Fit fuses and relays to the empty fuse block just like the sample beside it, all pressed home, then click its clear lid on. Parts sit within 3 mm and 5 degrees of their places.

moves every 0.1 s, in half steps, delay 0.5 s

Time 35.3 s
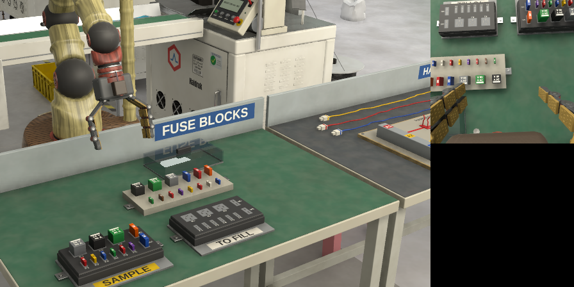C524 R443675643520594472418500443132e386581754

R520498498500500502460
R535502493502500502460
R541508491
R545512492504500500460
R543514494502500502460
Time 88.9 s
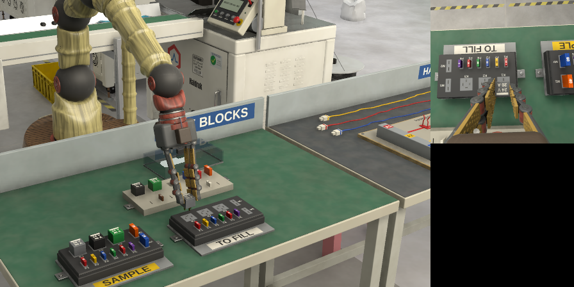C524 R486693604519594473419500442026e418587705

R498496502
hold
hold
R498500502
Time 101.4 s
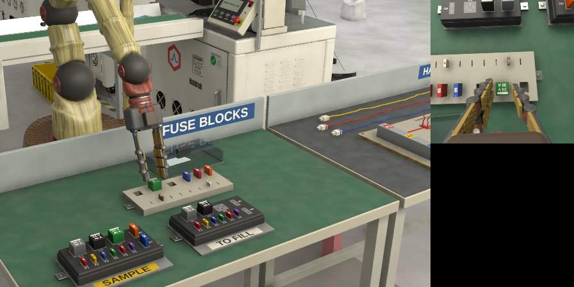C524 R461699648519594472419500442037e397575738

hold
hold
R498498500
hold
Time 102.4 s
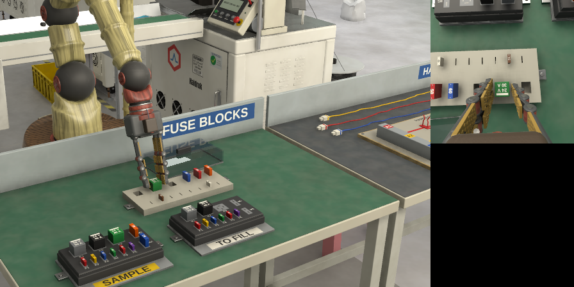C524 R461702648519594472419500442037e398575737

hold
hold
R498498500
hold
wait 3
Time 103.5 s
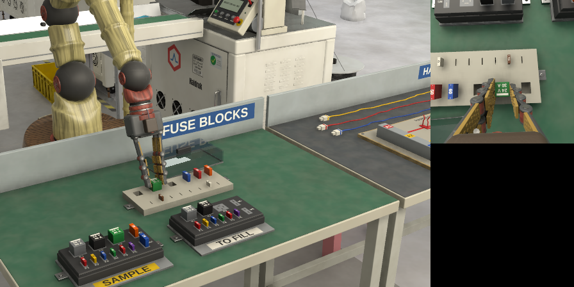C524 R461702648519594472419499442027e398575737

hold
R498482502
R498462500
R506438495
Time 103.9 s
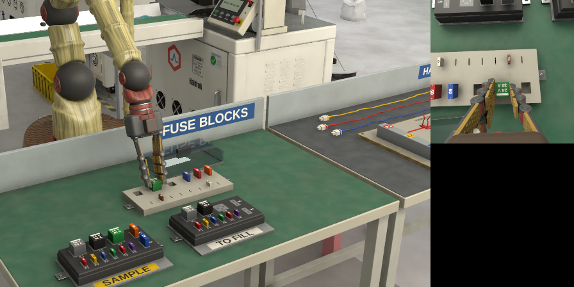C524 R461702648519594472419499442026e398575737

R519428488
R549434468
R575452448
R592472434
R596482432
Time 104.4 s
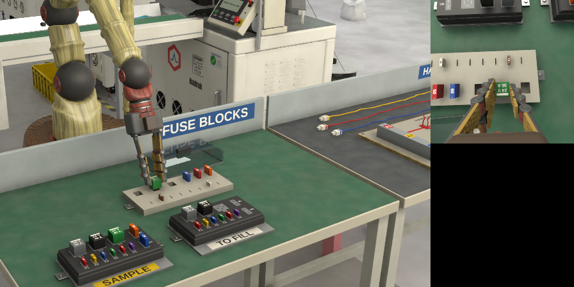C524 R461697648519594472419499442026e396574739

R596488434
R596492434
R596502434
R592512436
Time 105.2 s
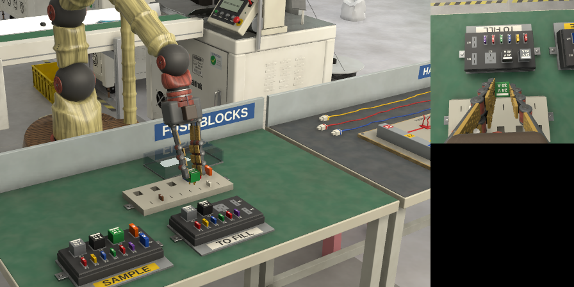C524 R492685626518595473419499442026e418579717

R496506502
R496502502
hold
hold
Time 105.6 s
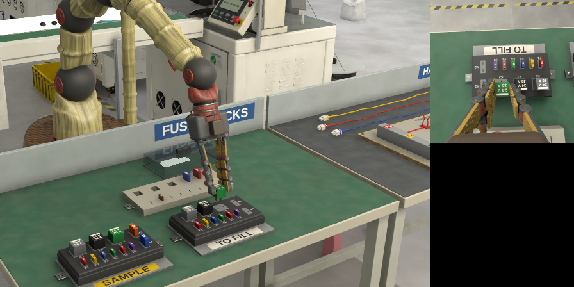C524 R506692617518594473419499442026e427586709

hold
hold
hold
hold
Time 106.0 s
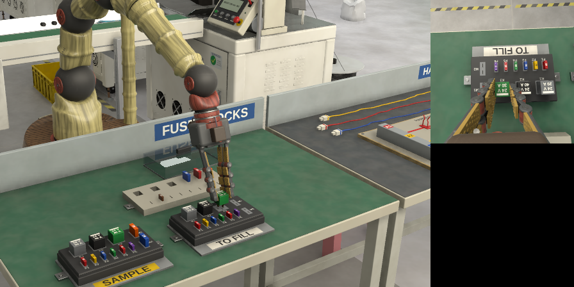C524 R506694617519594472419499442026e427586708

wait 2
R498500504500502500500
R498506504
R498514502
R498520500
R498524500
R498532500
R498540500
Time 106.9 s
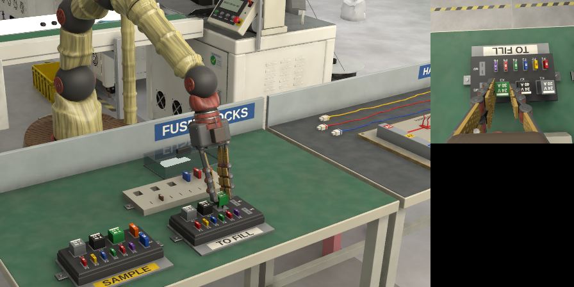C524 R506695617519594472418499443026e427587708

R498546500
R498548500
R498538500
R498518500
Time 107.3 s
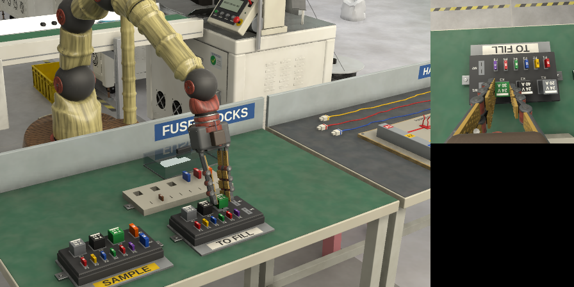C524 R506697617519594472418499443026e428587708

R498500500
R498496500
R498494500
hold
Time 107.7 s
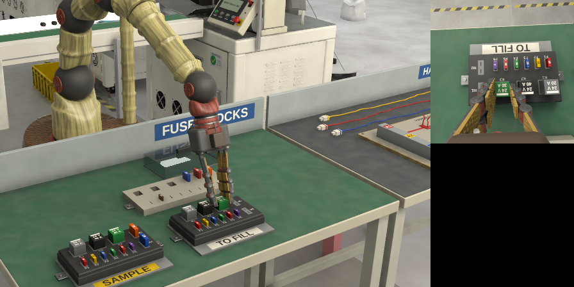C524 R506698617519594471418499443026e429588707

hold
R498494502498500500510
hold
hold
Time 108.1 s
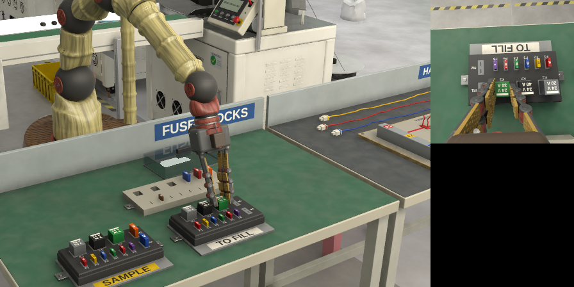C524 R506698617519594472418499443026e428588707

R498494500500500500500
hold
hold
hold
hold
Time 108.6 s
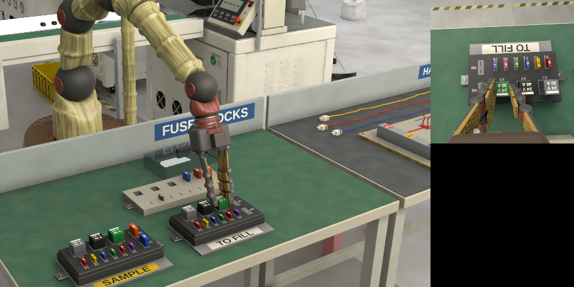C524 R506698617519594472418499443026e428587708

R496484502
R496460502
R491444513500500500486
R479450534
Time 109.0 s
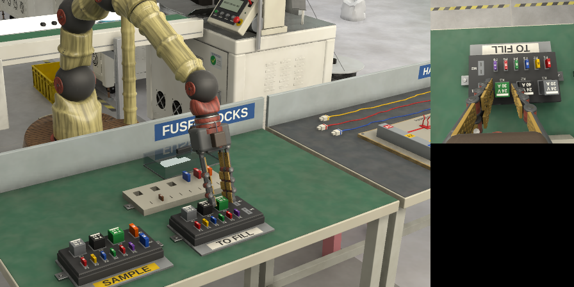C524 R506698617519594472418499443037e428587708

R467468561
R455482580
R450492592
R446498596502500500500
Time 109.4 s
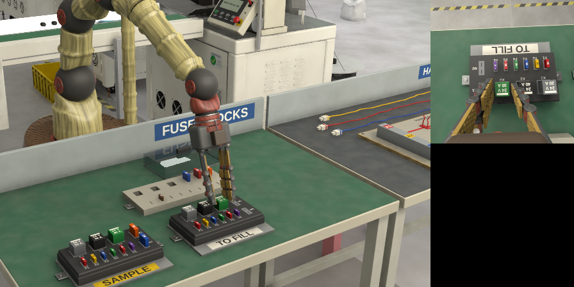C524 R506694617519594472418499443037e426585710

R446500596
R446504596
R448512594502500500500
R448522592
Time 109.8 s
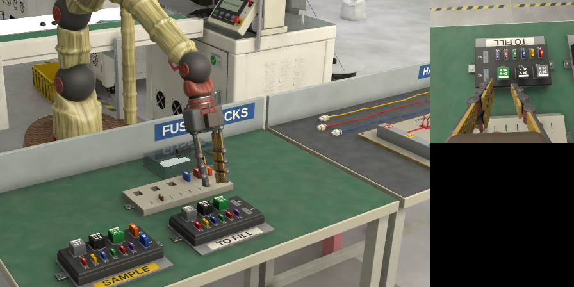C524 R499688630519594471418499443029e417578721

R457532577
R472544550
R486550523
R496548506
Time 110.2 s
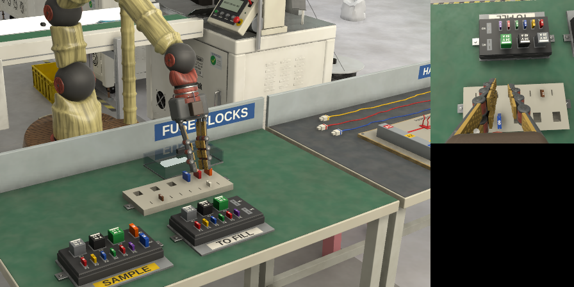C524 R489688649519594471418499443023e406573735

R498530502
R496510502
hold
hold
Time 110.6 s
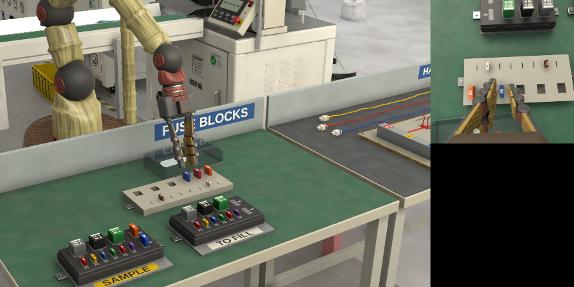C524 R482696662519594471418499443023e402574739

hold
R500498500
hold
hold
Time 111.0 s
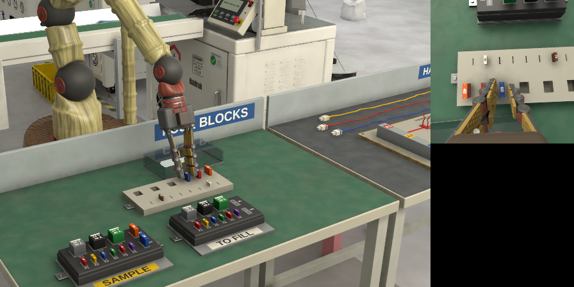C524 R482702663519594472418499443023e403574738

R500498500
hold
hold
hold
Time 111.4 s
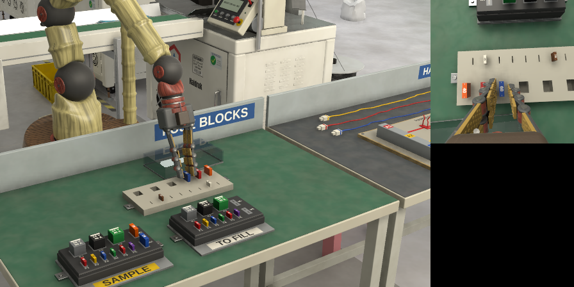C524 R482702662519594472418499443023e404575738

R496496502500500498477
hold
hold
hold
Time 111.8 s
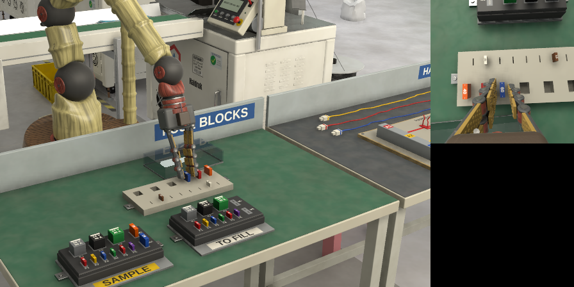C524 R482702662519594472418499443022e404575738

hold
hold
hold
hold
hold
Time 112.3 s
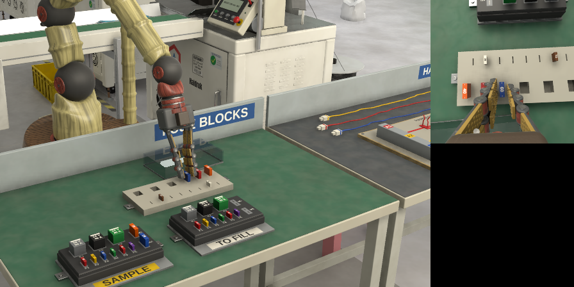C524 R482702662520594472418500443012e404575738

hold
hold
hold
hold
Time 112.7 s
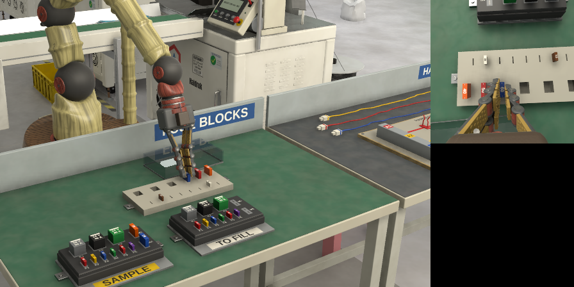C524 R482702662520594472418500443008e404575738

hold
hold
hold
R496478502
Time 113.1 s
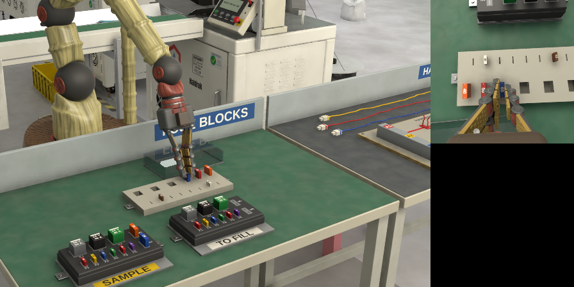C524 R482702662520594472418500443007e404575738

R498458500
R504438494
R513434483
R536438457
R556452431
R569472416
R572482414498500500500
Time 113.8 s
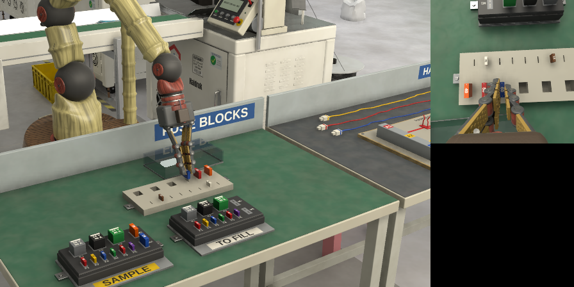C524 R482697662520594472418500442007e401573740

R569488416
R569488416
R570494414
R572498414
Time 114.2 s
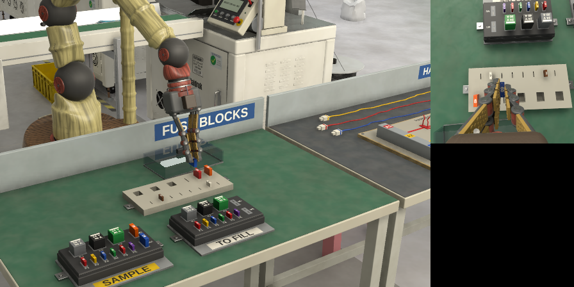C524 R490687652519594473418500443007e409573732

R572506414
R569512420
R551526438
R531536461
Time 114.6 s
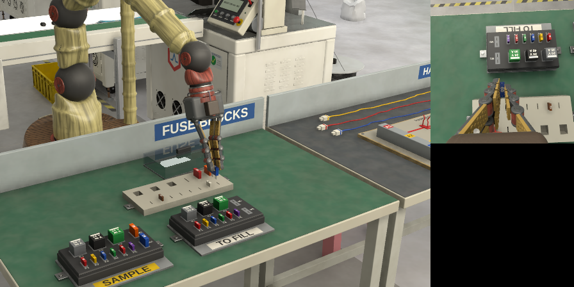C524 R505685634519594473418499443007e422579719

R511532483
R500518496
R496506502
R496502502
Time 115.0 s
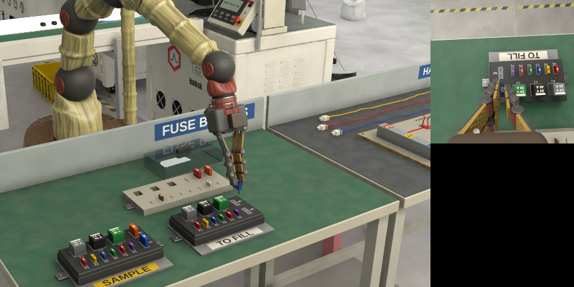C524 R519688617518594473418499443007e435589706

hold
hold
hold
R498496502
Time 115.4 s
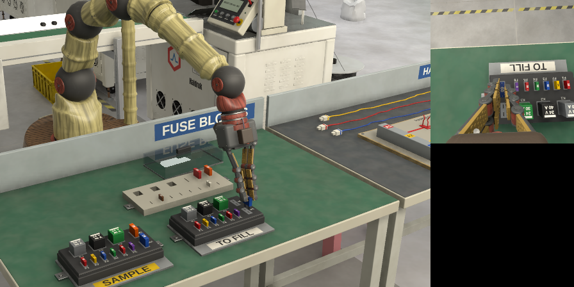C524 R522694614519594472418499443007e437592703

hold
R498498502
R498502502
R498508502
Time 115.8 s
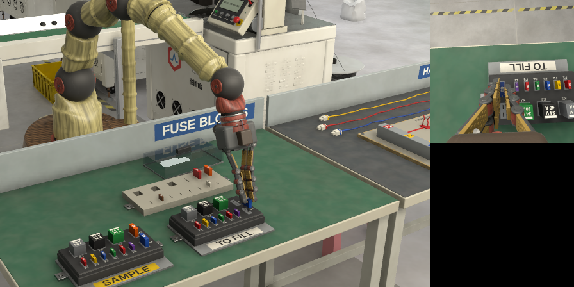C524 R522695614519594472418499443007e437592703

R498514500
R498516500
R498520500
R498526500
R498530500502500502500
R498536500
R498542500
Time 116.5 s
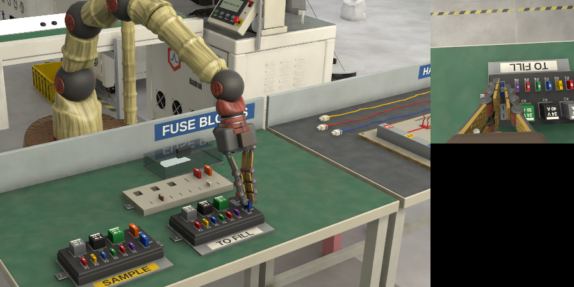C524 R522697614519594471418499443007e438593703

R498538500
R498540500
R498528500
R498508502
